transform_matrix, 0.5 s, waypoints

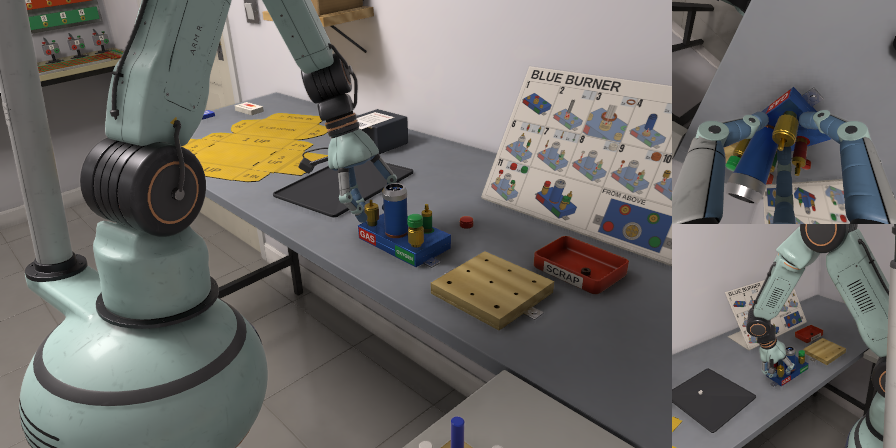R 378 -45 922, -3 -35 -94, 99 8 -7, 41, tips 0 -29 147, 25 14 146, -24 15 146. Base. Camera -367 -664 1404, 64 61 -46, 65 -75 -9
matrix: -0.100 0.994 -0.034 0.378 0.934 0.082 -0.349 -0.045 -0.344 -0.066 -0.937 0.922; gripper: 0.041; thumb: 0.000 -0.029 0.147; index: 0.025 0.014 0.146; middle: -0.024 0.015 0.146
base: 0.000 0.000 0.000

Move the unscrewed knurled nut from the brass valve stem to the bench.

matrix: -0.093 0.996 -0.007 0.379 0.996 0.093 -0.009 -0.046 -0.008 -0.007 -1.000 0.923; gripper: 0.042; middle: -0.025 0.015 0.146
